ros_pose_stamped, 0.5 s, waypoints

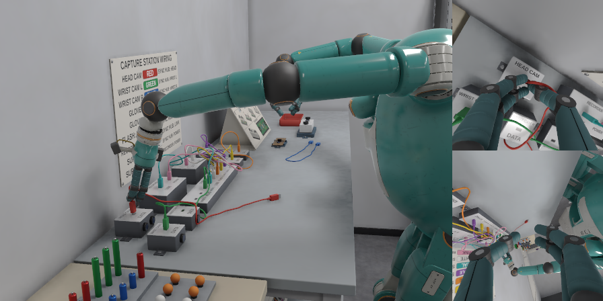R 415 -308 1005, -12 74 -67, -97 7 25, 23, tips 0 -21 145, 12 19 147, -12 19 147. L 712 331 896, 32 -1 -95, 47 -87 17, 0, tips 0 8 146, 12 -8 147, -12 -5 147. Base. Camera 201 1359 1275, 25 -94 -24, -97 -25 -3
right_pose: {position: {x: 0.4146, y: -0.3083, z: 1.0048}, orientation: {x: -0.586, y: 0.700, z: 0.351, w: 0.209}}
right_gripper: {position: 0.0227}
right_thumb: {thumb_x: 0.0000, thumb_y: -0.0206, thumb_z: 0.1455}
right_index: {index_x: 0.0115, index_y: 0.0193, index_z: 0.1468}
right_middle: {middle_x: -0.0115, middle_y: 0.0192, middle_z: 0.1467}
left_pose: {position: {x: 0.7118, y: 0.3306, z: 0.8955}, orientation: {x: 0.953, y: 0.253, z: 0.158, w: 0.046}}
left_gripper: {position: 0.0000}
left_thumb: {thumb_x: 0.0000, thumb_y: 0.0083, thumb_z: 0.1456}
left_index: {index_x: 0.0115, index_y: -0.0079, index_z: 0.1470}
left_middle: {middle_x: -0.0115, middle_y: -0.0045, middle_z: 0.1467}
base: {forward: 0.0000, left: 0.0000, turn_left: 0.000}

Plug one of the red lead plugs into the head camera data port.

right_pose: {position: {x: 0.4147, y: -0.3083, z: 1.0046}, orientation: {x: -0.586, y: 0.700, z: 0.351, w: 0.209}}
right_gripper: {position: 0.0226}
right_thumb: {thumb_x: 0.0000, thumb_y: -0.0199, thumb_z: 0.1448}
right_index: {index_x: 0.0115, index_y: 0.0191, index_z: 0.1468}
right_middle: {middle_x: -0.0115, middle_y: 0.0195, middle_z: 0.1468}
left_pose: {position: {x: 0.7119, y: 0.3305, z: 0.8915}, orientation: {x: 0.954, y: 0.253, z: 0.157, w: 0.046}}
left_gripper: {position: 0.0001}
left_thumb: {thumb_x: 0.0000, thumb_y: -0.0066, thumb_z: 0.1388}
left_index: {index_x: 0.0115, index_y: 0.0048, index_z: 0.1422}
left_middle: {middle_x: -0.0115, middle_y: 0.0071, middle_z: 0.1417}
